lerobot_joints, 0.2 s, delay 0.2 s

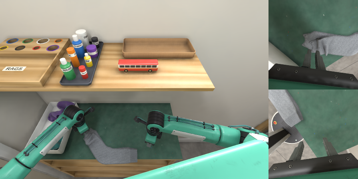R joints 21 41 -60 121 39 -93 8, 369 -173 974, 0 1 -100, 83 -56 0, 59. L joints 28 30 -51 92 39 -89 -22, 531 191 922, 0 1 -100, -91 -41 0, 13. Torso joints 901. Base. Camera 131 -19 1690, 64 -16 -75, -24 -97 0
{"right_j1.pos": 21.4, "right_j2.pos": 41.5, "right_j3.pos": -59.9, "right_j4.pos": 121.4, "right_j5.pos": 38.7, "right_j6.pos": -93.1, "right_j7.pos": 8.1, "right_grip.pos": 53, "left_j1.pos": 28.1, "left_j2.pos": 29.5, "left_j3.pos": -50.6, "left_j4.pos": 91.5, "left_j5.pos": 39.4, "left_j6.pos": -89.1, "left_j7.pos": -22.4, "left_grip.pos": 11, "t1.pos": 900.9, "forward.pos": 0.0, "left.pos": 0.0, "turn_left.pos": 0.0}

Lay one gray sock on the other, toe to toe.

{"right_j1.pos": 21.4, "right_j2.pos": 41.5, "right_j3.pos": -59.9, "right_j4.pos": 121.4, "right_j5.pos": 38.8, "right_j6.pos": -93.1, "right_j7.pos": 8.0, "right_grip.pos": 53, "left_j1.pos": 24.2, "left_j2.pos": 27.4, "left_j3.pos": -49.9, "left_j4.pos": 85.2, "left_j5.pos": 35.6, "left_j6.pos": -82.7, "left_j7.pos": -16.4, "left_grip.pos": 7, "t1.pos": 900.9, "forward.pos": 0.0, "left.pos": 0.0, "turn_left.pos": 0.0}
